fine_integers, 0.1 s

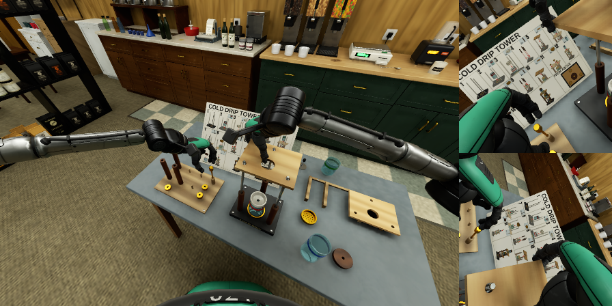R 460 -84 1042, 7 -19 -98, 94 33 0, 77, tips 15 2 125, 24 94 126, 6 93 125, -10 43 56, -22 42 51. L 481 82 942, -7 -15 -99, -83 56 -3, 36, tips 15 -21 124, 24 -73 125, 6 -72 125, -10 -40 66, -21 -40 59. Base. Head 0 43. Camera 103 0 1389, 70 0 -72, 0 -100 0
46005,-8400,104235,17186,24249,-1685,7664,1511,165,12510,2422,9352,12576,551,9307,12521,-1036,4289,5597,-2211,4210,5092,48135,8169,94164,13969,-26541,1547,3624,1471,-2126,12428,2405,-7262,12518,641,-7238,12536,-1000,-4017,6568,-2121,-3957,5931,0,0,0,15,7516

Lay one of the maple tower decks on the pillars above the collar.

46025,-8398,103800,17190,24251,-1697,6180,1543,1998,12563,2144,8313,12657,663,8454,12530,-1072,4240,5579,-2145,4128,5160,48124,8163,94162,13968,-26540,1545,3628,1488,-2168,12428,2403,-7269,12516,638,-7245,12533,-1012,-4036,6534,-2149,-3968,5881,1,0,-1,-14,7499
